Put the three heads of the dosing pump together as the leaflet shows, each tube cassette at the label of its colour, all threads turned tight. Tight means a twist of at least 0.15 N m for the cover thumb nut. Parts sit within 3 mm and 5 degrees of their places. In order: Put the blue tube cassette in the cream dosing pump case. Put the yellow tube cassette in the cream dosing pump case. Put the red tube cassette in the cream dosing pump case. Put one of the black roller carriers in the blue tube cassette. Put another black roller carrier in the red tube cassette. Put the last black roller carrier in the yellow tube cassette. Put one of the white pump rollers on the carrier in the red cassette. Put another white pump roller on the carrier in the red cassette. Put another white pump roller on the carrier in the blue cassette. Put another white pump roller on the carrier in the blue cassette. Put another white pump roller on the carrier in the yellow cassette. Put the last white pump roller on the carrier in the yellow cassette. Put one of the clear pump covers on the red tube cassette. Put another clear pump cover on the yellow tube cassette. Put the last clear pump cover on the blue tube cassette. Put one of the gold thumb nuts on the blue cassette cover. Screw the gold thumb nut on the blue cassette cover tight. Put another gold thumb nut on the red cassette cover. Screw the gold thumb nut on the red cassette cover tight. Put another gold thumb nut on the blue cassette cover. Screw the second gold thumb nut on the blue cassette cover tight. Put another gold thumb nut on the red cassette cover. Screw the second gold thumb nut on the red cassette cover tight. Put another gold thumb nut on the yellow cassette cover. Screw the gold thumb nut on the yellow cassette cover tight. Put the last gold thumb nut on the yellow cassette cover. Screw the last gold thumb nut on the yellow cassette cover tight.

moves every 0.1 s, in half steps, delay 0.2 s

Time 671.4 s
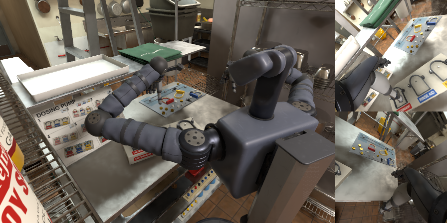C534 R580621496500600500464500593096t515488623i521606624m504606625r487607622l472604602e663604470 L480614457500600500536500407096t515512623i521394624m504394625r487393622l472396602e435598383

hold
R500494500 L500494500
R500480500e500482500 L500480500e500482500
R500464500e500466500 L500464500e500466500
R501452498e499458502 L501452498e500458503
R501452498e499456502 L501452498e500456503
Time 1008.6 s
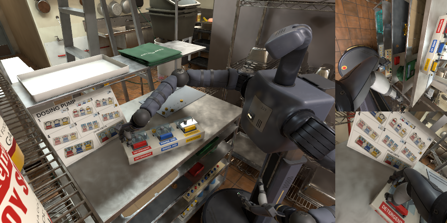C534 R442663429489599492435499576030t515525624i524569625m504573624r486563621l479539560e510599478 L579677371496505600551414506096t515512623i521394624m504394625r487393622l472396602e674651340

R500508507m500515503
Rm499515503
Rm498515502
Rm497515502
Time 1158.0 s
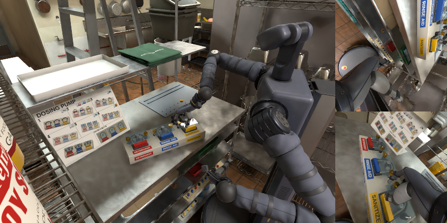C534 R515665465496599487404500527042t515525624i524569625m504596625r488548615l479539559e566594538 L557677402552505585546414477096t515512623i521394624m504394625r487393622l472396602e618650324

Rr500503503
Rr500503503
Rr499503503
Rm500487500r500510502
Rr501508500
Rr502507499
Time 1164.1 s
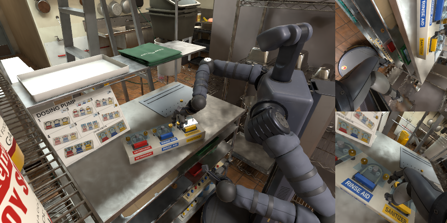C534 R509664462489599492441500580044t515525624i524568625m500600625r489556622l479539559e553599520 L557677402552505585546414477096t515512623i521394624m504394625r487393622l472396602e618651323

R513502506498460499500r500497500
R513502506498460499500e526484538
R510502507500462500500m500499500
R510500507500462500500
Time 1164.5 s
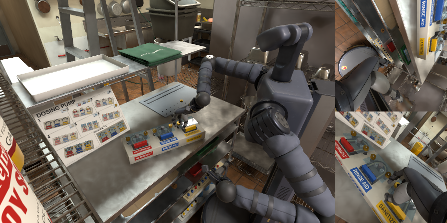C534 R512665463492599489417500556042t515525624i524568625m502596626r489551621l479539559e558596528 L557677402552505585546414477096t515512623i521394624m504394625r487393622l472396602e618651323

R510500507498460499500
R510500507498460499500
R508500506499470502500
R503500503
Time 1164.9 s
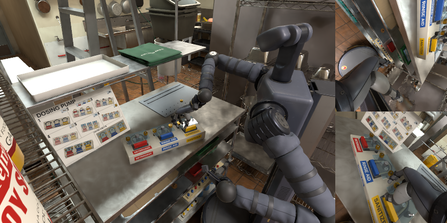C534 R514665464496599487405500530042t515525624i524568625m502596626r489551622l479539559e564595536 L557677402552505585546414477096t515512623i521394624m504394625r487393622l472396602e618651323

hold
hold
hold
Rm502492500r501504501
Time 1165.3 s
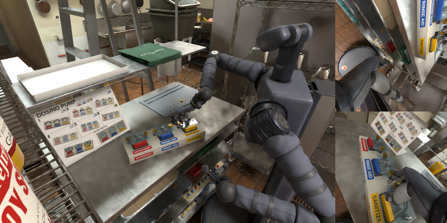C534 R514664464496599487404500527042t515525624i524568625m502596626r489551622l479539559e566595538 L557677402552505585546414477096t515512623i521394624m504394625r487393622l472396602e618651323

Rm502487500r502507500
Rr502507500
Rr502507499
Rr501507499
Rr499509501
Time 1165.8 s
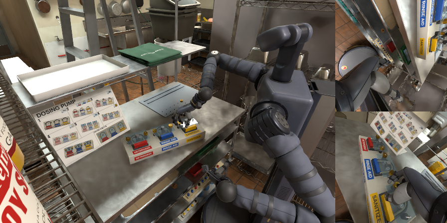C534 R515664464496599487404500527036t515525624i524568625m504584626r491554620l479539559e566595538 L557677402552505585546414477096t515512623i521394624m504394625r487393622l472396602e618651323

Rm500499499r497513504
Rr496514505
Rr496514504
Rr495514504
